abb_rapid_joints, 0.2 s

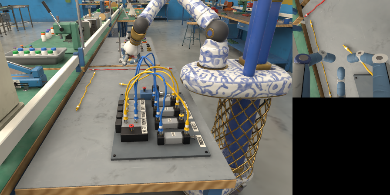R joints 58 52 73 124 -96 70 -60, 513 -109 950, 32 -41 -85, -53 67 -52, 29, tips 0 -23 133, 20 11 133, -20 11 132. Torso joints 568. Base. Camera 467 1052 1309, -5 -89 -45, -100 6 -1
MoveAbsJ [57.5,52.4,72.8,124.4,-96.5,70.0,-60.4], vmax, fine, tool0;
g_MoveTo 29.4;
Set_thumb [0.0,-22.9,132.6];
Set_index [19.6,11.4,132.6];
Set_middle [-19.7,11.2,132.2];
Set_torso [567.9];
Set_base [0.0,0.0,0.0];

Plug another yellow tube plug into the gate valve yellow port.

MoveAbsJ [57.8,52.3,73.0,124.6,-96.5,69.9,-60.3], vmax, fine, tool0;
g_MoveTo 29.7;
Set_thumb [0.0,-22.2,131.8];
Set_index [19.8,11.0,132.4];
Set_middle [-19.9,11.4,132.1];
Set_base [14.4,6.0,0.0];
